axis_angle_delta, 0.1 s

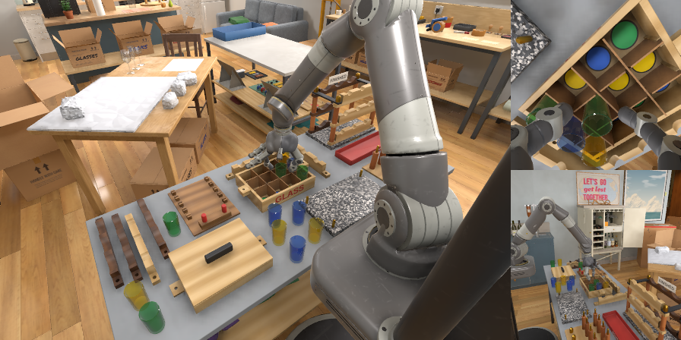R 588 -106 124, 12 -9 -99, 72 69 2, 56, tips 0 -41 176, 30 123 159, 0 39 178, -30 124 158. Base. Camera -80 447 784, 66 -43 -62, -56 -82 -3

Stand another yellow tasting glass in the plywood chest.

position: -4.8 4.0 0.2; rotation: 0.66 0.72 -0.20 2.6; gripper: 5.7; thumb: 0.0 0.0 0.0; index: 0.0 0.2 -0.2; middle: 0.0 0.1 0.0; ring: 0.0 0.1 -0.1
base: 0.0 0.0 0.0
